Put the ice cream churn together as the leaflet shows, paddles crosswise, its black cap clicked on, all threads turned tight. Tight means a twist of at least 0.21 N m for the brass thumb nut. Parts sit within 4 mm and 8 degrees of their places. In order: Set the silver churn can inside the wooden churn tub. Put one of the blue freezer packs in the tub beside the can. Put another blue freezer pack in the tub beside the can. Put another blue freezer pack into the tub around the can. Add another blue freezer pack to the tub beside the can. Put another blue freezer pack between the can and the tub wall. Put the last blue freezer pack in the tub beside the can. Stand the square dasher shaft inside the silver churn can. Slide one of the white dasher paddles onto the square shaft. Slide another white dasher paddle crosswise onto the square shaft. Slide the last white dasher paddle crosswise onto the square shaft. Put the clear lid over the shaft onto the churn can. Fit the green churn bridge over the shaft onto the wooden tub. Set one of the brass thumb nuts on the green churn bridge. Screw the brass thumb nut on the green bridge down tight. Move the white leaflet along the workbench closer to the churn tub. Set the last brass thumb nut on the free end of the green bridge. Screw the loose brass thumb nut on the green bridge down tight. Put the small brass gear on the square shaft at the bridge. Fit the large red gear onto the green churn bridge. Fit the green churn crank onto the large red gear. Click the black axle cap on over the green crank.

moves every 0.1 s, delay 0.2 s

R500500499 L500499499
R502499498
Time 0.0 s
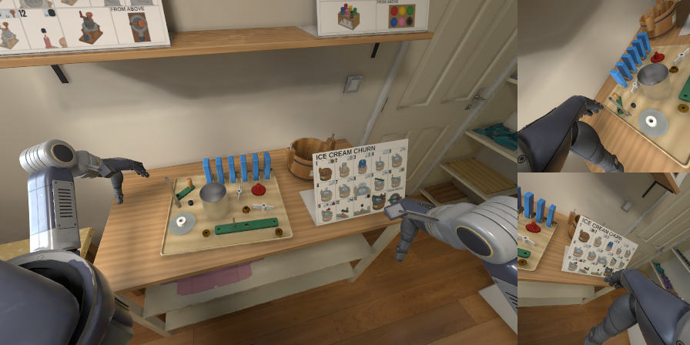C543 R582611315500600500528500596096t515488623i521606624m504606625r487607622l472604602e618601238 L400623363500600500472500404096t515512623i521394624m504394625r487393622l472396602e406615278

R507495497502501499500
R515489494504504498500e506493489
R524482490505506497500e510487481
R531476485507507496500e511483473
R536473480508508495500e510481465
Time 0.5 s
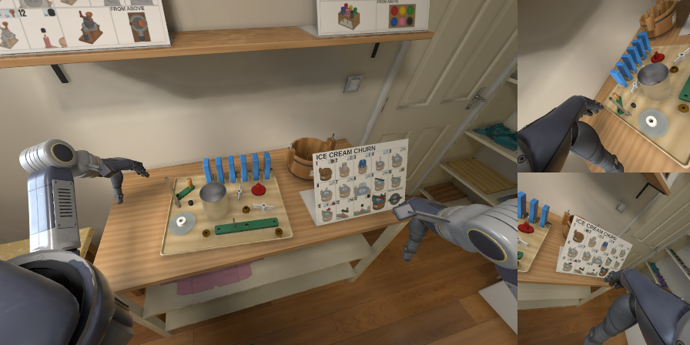C543 R587607313502600504531496595096t515488623i521606624m504606625r487607622l472604602e619599235 L400623363500600500472500404096t515512623i521394624m504394625r487393622l472396602e406615278

R538471474508509493500e508478459
R537469470507509491500e506475456
R533470467506509490500e502474453
R529473465505509490500e496474453
R523477465504509490500e492476454
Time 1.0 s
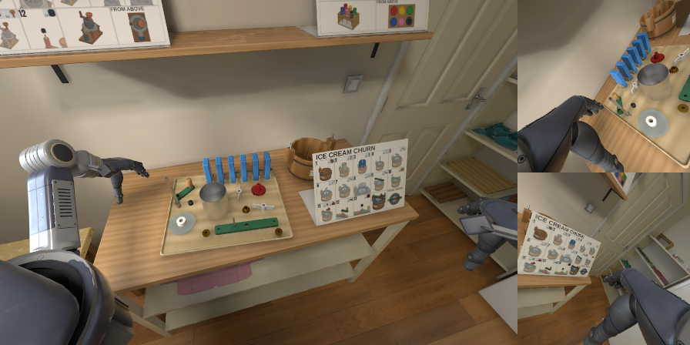C543 R607592301517597516544478587096t515488623i521606624m504606625r487607622l472604602e624588215 L400623363500600500472500404096t515512623i521394624m504394625r487393622l472396602e406615278

R518481468502508491500e490476460
R513485472501507493500e488477467
R509489477500505494500e488482474
R505493484499503496500e492489483
R503496491500502498500e495493492
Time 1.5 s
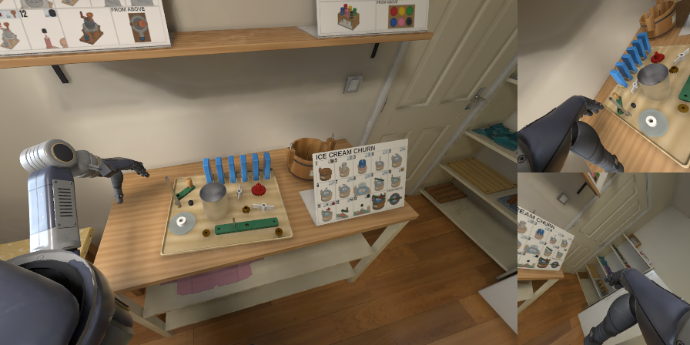C543 R619581285535592517552465578096t515488623i521606624m504606625r487607622l472604602e619575191 L400623363500600500472500404096t515512623i521394624m504394625r487393622l472396602e406615278

R502499496500501499500e498497497
hold
hold
L500499498
hold
hold
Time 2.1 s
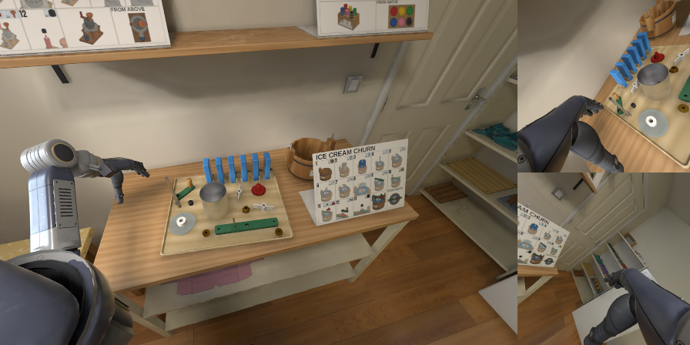C543 R620579282539591516553464577096t515488623i521606624m504606625r487607622l472604602e616572186 L400623363500600500472500404096t515512623i521394624m504394625r487393622l472396602e406615278

R499499498
hold
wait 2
Lt500501499i500498499
Lt500508497i500491496m500495498r500498499
Lt499515492i500484491m500490494r500492495l499495497
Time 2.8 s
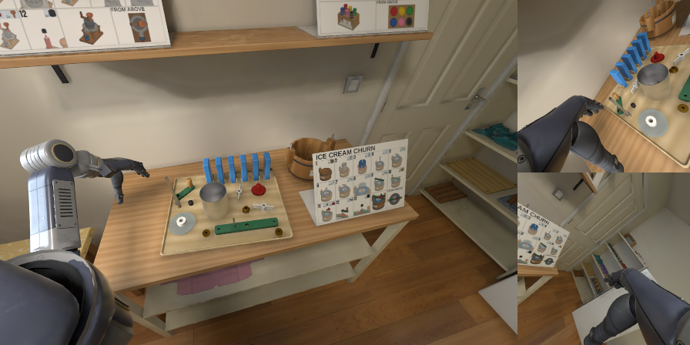C543 R620579281539591516553464577096t515488623i521606624m504606625r487607622l472604602e616572186 L400623363500600500472500404096t515512623i521394624m504394625r487393622l472396602e406615278

Lt501520487i500479485m500482487r500485490l499489492
Lt501517487i500484488m500482486r500483488l498483485
Lt500510491i500490490l499487488
Li500495494m500493494r500492494
Lt499501498m500497498r500494495l499496495
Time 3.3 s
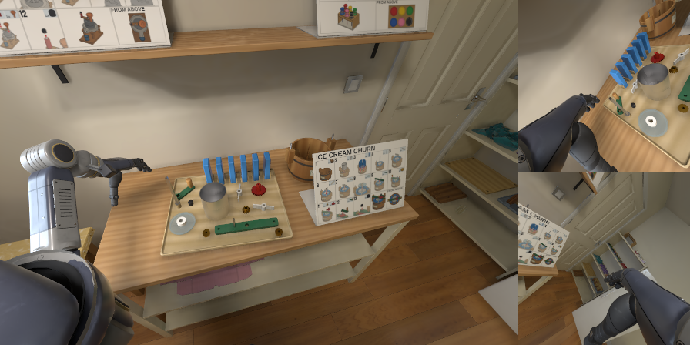C543 R620579281539591516553464577096t515488623i521606624m504606625r487607622l472604602e616572186 L400623363500600500472500404096t516531612i521375613m504376613r487379612l471385594e406615278

Lt500500499i500499499l499496496
L504500500
L511500503t500499501i500501501m500501501r500501501l501500500
L524503507500499500500t500492507i500509508m500509508r500510508l503509509
L536507512500498500500t500491508i500504503m500503502r500506505l502504505
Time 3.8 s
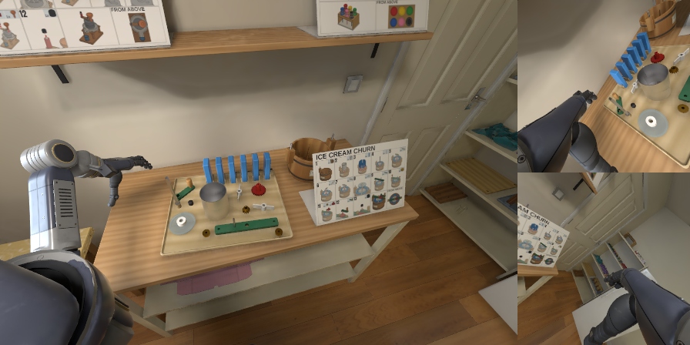C543 R620579281539591516553464577096t515488623i521606624m504606625r487607622l472604602e616572186 L401623363500600500472500404096t515536606i521370607m504369608r487369604l469376584e406615278

L545510515500497500500t500492505i500505503m500503501r500505504l501503503
L549512516t500501499i500505503m500504503r500503503l500502502
L549512516501498500500t500501500i500504503m500504504r500505504l501504504
L549513516501497500500t500500501i500503503m500504504e514505510
L549513516500497500500t500498502i500503503m500504503
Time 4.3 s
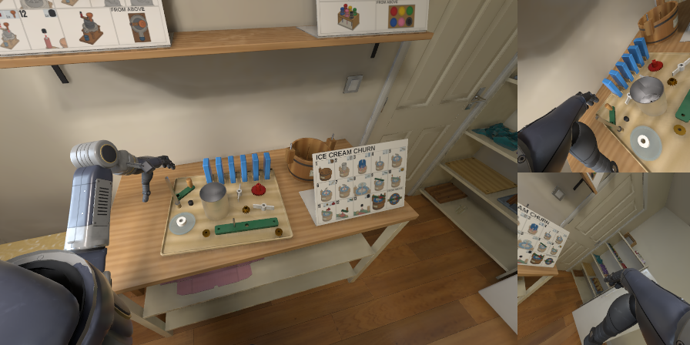C543 R620579281539591516553464577096t515488623i521606624m504606625r487607622l472604602e616572186 L421627371500600499476499403096t515528613i521378613m504375613r487377611l471382591e413619283

L549513516500498500500t500497502i500502502
L548513516501498500500t500496502i500501500m500501500
L545514515501498500500t500488505i500507503m500504501
L534514511500498500500t500499500i500500501m500500501
L518514505t500494502i500503502m500502501
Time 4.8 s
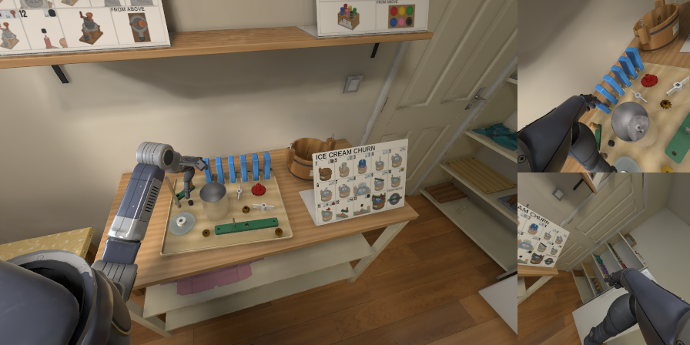C543 R620579281539591516553464577096t515488623i521606624m504606625r487607622l472604602e616572186 L448635380500600500480500402096t515526615i521382617m504381618r487381614l472385594e421620290

R499499498 L507510501t500505498i500497499m500499500
L501505499
hold
Li500499499
hold
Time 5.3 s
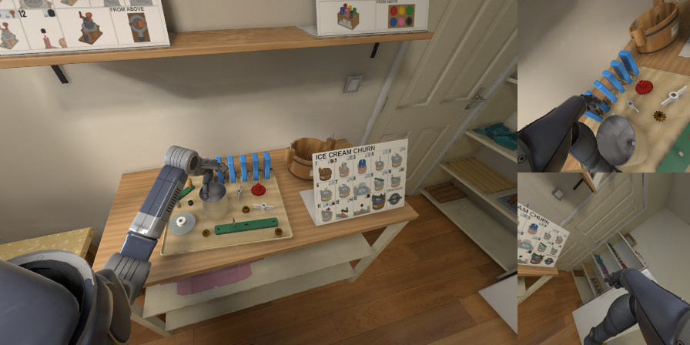C543 R620579281539591516553464577096t515488623i521606624m504606625r487607622l472604602e616572186 L458641384500600499482499402096t515523617i521383618m504382618r487381614l472385594e426621292

hold
L499499499
hold
L499498498
hold
hold
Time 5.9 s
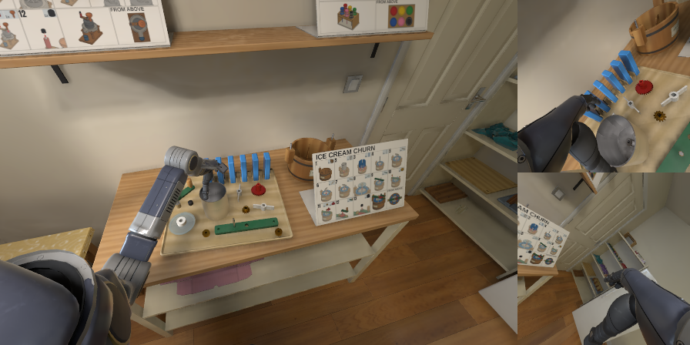C543 R620579281539591516553464577096t515488623i521606624m504606625r487607622l472604602e616572186 L458641384500600500482500402096t515524616i521382617m504382618r487381614l472385594e426621292

L499501500
L499507499
L499514499
L498519499
L498521499501499499500e501505491
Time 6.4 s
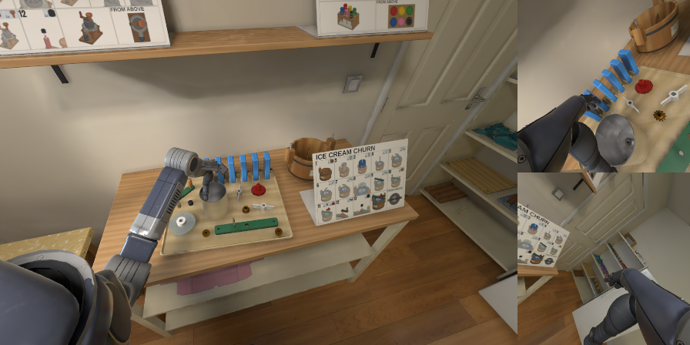C543 R620579281539591516553464577096t515488623i521606624m504606625r487607622l472604602e616572186 L458643383500600499482499402096t515524616i521382617m504382618r487381614l472385594e426622292

L499520499
L499518499
L500516499
L499513499t500498501i500504503m500504503r500504503l500504503
L500508499t500495503i500505503m500505503r500505503l500505504
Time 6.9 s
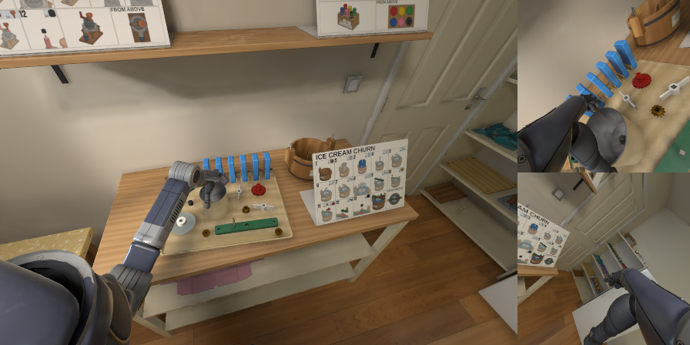C543 R620579281539591516553464577096t515488623i521606624m504606625r487607622l472604602e616572186 L458654383501600500483500401096t515524616i521382617m504382618r487381614l472385594e427624287

Li500506503m500505503r500505503l500505504
Li500506503m500505503r500505503l500505504
L499499499t500498501m500504503r500505503l500505503
Li500503502m500505503r500505503l500506504
Lt500498501i500503502m500505502r500505502l500505503
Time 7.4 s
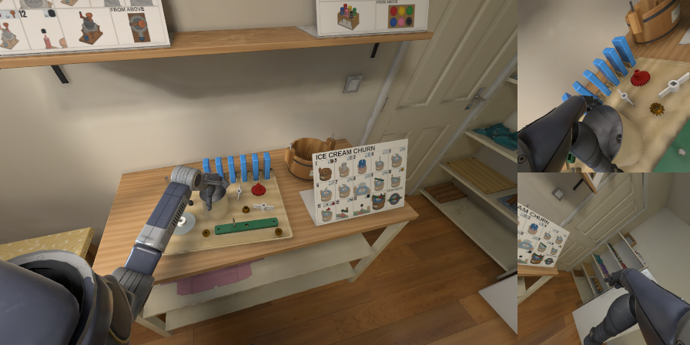C543 R620579281539591516553464577096t515488623i521606624m504606625r487607622l472604602e616572186 L458657383501600500483500401096t515519619i521389621m504389623r487388619l472392600e428625286

Lt500496502i500498499m500506501r500505501l500502502
Lt500496503m500505501r500505501l500502501
Lt500496502m500501500r500506501
Li500500501m500501500r500502500
Lt500492502i500504502m500503501
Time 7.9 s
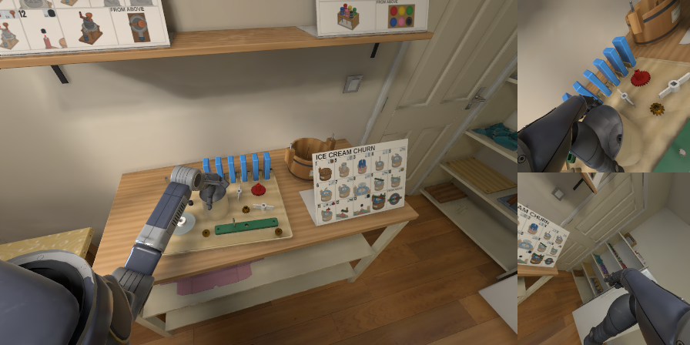C543 R620579281539591516553464577096t515488623i521606624m504606625r487607622l472604602e616572186 L458657383501600500483500401096t515516621i521389621m504395625r488396621l472399604e428625286

Lt500486503i500508503m500507501r500502500
Lt500482503i500511503m500509501r500504501
Lt499485503
L499499500m500510501r501505501
L499492500t498488502r501506501
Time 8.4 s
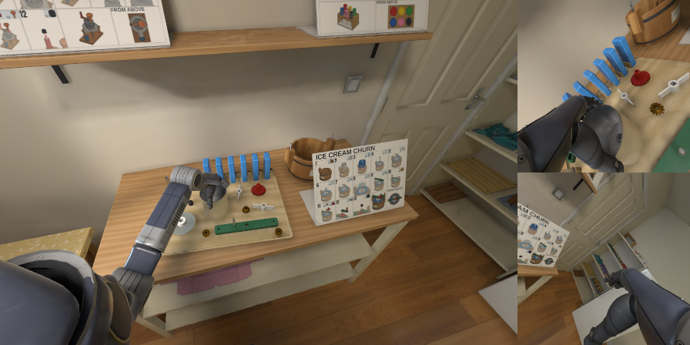C543 R620579281539591516553464577096t515488623i521606624m504606625r487607622l472604602e616572186 L458657384501600500483500401096t516510623i521391622m504394625r487397621l473401605e428625286

L499482500i499507502
L499468499
L500456498
L500448498
L500445499500501500500t496488502i499505502m501511501e488479524
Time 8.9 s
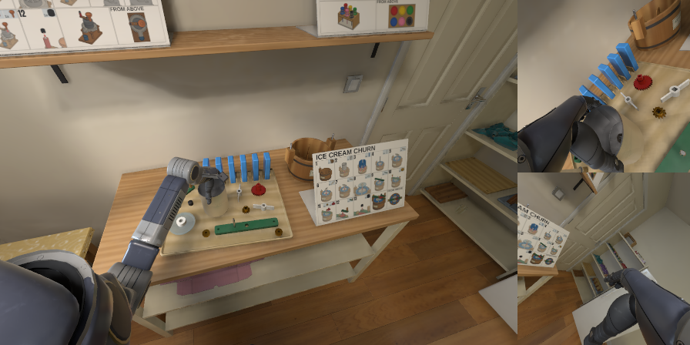C543 R620579281539591516553464577096t515488623i521606624m504606625r487607622l472604602e616572185 L458647383501600500483500401096t516509623i521393623m504394625r487397622l473401605e427624288

L500445500e488476526
L499446499e491475526
L500449499e493475525
L500453499e495475523
L500464499e497480517
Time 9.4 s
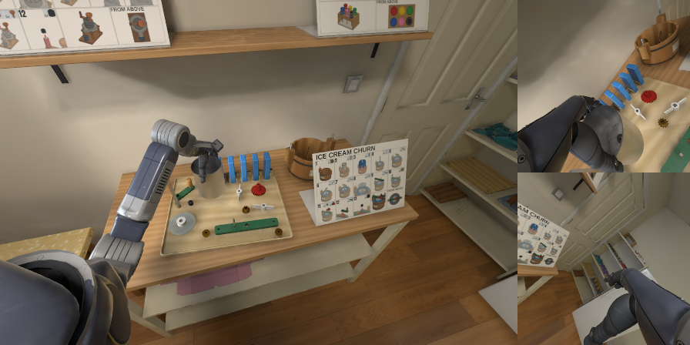C543 R620579281539591516553464577096t515488623i521606624m504606625r487607622l472604602e616572185 L458618383501600500482500402096t515510623i521393623m504394625r487397622l473401605e422613300

L500476498
L499488498
hold
hold
hold
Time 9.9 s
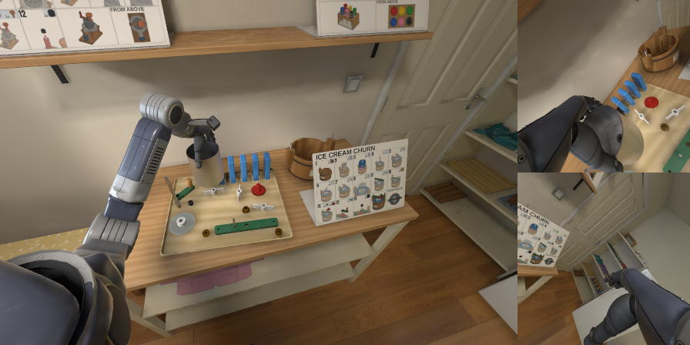C543 R620579281539591516553464577096t515488623i521606624m504606625r487607622l472604602e616572185 L458605383501600500482500402096t515510623i521393623m504394625r487397622l473400605e420604308

hold
L500498499
Lt497488502i499505501r502506501 B504498498
B512494495
B521490491
L503500502500500501500 B529487487
L504500503 B536483484
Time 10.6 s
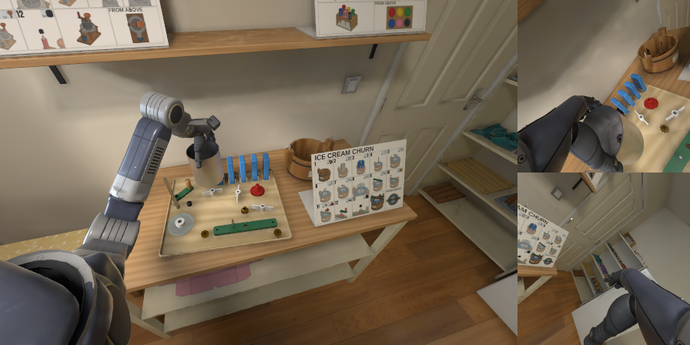C543 R620579281539591516553464577096t515488623i521606624m504606625r487607622l472604602e617572187 L458604384501600500482501402096t515510623i521394623m504394625r487397622l473400605e422604310

B542480481
B547478479
B550476477
B553474476
Lt497489502i498503501r502507501 B554473475
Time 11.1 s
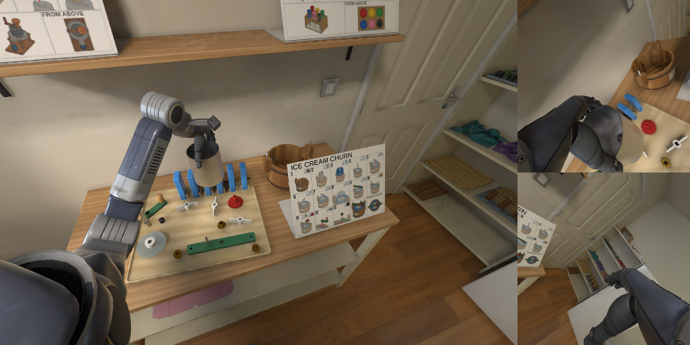C543 R620579281539591516553464577096t515488623i521606624m504606625r487607622l472604602e617572186 L458605384500600500482500402096t515510623i521394623m504394625r487397622l472400604e421604308

B554474475
B553475476
B551476477
B547477479
B542480481
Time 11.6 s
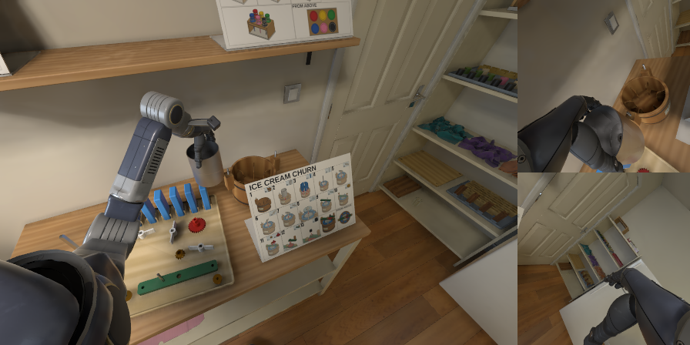C543 R620579281539591516553464577096t515488623i521606624m504606625r487607622l472604602e616572185 L458605383500600500482500402096t514510623i520393623m504394625r487398622l472399604e420604308

B536483484
B528487487
B521490490
B513494494
hold
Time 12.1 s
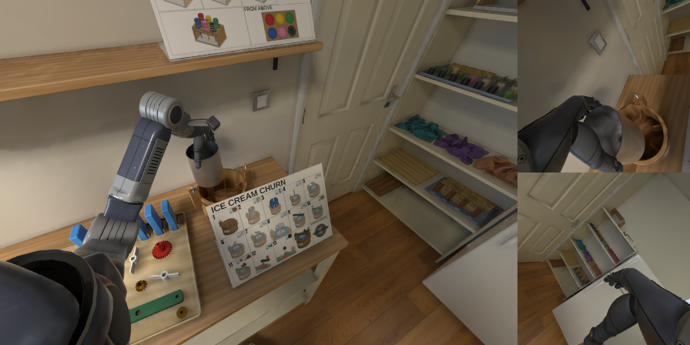C543 R619580280539591516553464577096t515488623i521606624m504606625r487607622l472604602e614572184 L457605383500600500482500402096t514511623i520393623m504394625r487398622l472399604e419604307

hold
hold
Lt498490502i500503501m500511501
hold
hold
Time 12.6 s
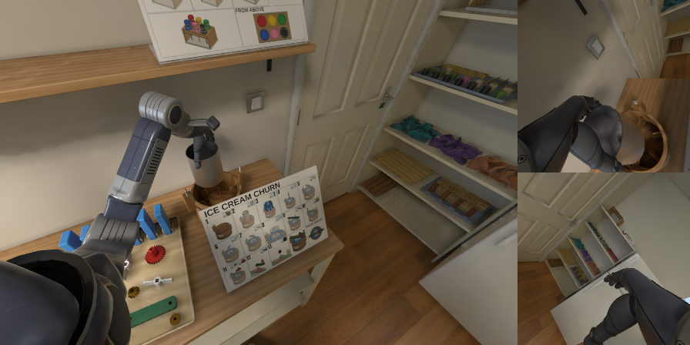C543 R620579281539591516553464577096t515488623i521606624m504606625r487607622l472604602e616572185 L458605383500600500482500402096t514511623i520393623m504394625r487398622l472399604e420604308

hold
hold
hold
hold
L500504499
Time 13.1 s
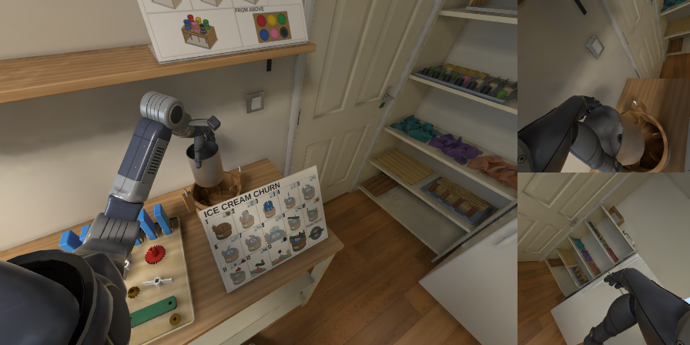C543 R620579281539591516553464577096t515488623i521606624m504606625r487607622l472604602e616572185 L458605383500600500482500402096t514511623i521394623m504395625r487398622l472399604e420604308

L500510500
L500519500
L501524501i499502501
L506524506500501500500
L509520511
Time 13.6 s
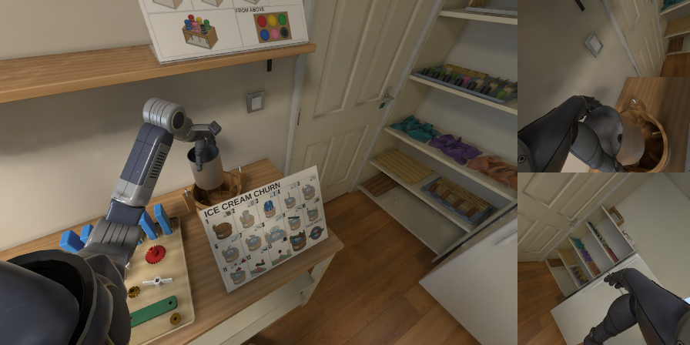C543 R620579281539591516553464577096t515488623i521606624m504606625r487607622l472604602e616572185 L458610384500600500482500402096t514511623i521394623m504395625r487398622l472399604e421607306

L507515508501501500500
L504511503
L501505500
L500501499
hold
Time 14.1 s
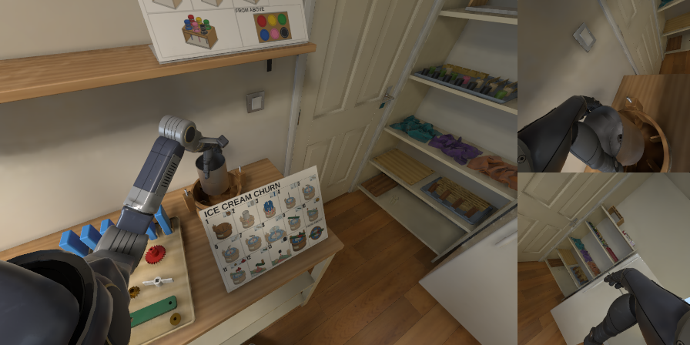C543 R620579281539591516553464577096t515488623i521606624m504606625r487607622l472604602e616572185 L461621388500600500481500402096t514511623i521393623m504395625r487398622l472399604e424611304

Lt499489502i499502500r501506502
hold
hold
L499506498
L499513497
